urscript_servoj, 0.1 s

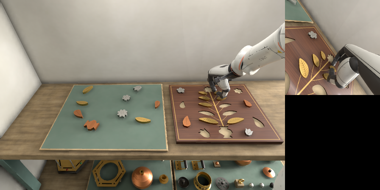R joints 2 25 104 31 21 -70, 714 26 22, 7 -15 -99, 88 48 -1, 3, tips 24 48 155, 26 81 158, 9 64 89, -15 61 80, -31 59 72. Torso joints 377. Base. Camera -35 213 605, 74 19 -65, 22 -97 -4
servoj([0.0322, 0.4301, 1.8210, 0.5415, 0.3621, -1.2253])
rq_move(249)
set_thumb([0.024, 0.048, 0.155])
set_index([0.026, 0.081, 0.158])
set_middle([0.009, 0.064, 0.089])
set_ring([-0.015, 0.061, 0.080])
set_little([-0.031, 0.059, 0.072])
set_torso([0.377])
set_base([0.000, 0.000, 0.0000])

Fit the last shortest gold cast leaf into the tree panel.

servoj([0.0324, 0.4304, 1.8235, 0.5475, 0.3595, -1.2306])
rq_move(255)
set_thumb([0.023, 0.048, 0.155])
set_index([0.026, 0.080, 0.158])
set_little([-0.031, 0.059, 0.073])
set_base([0.000, 0.000, 0.0001])
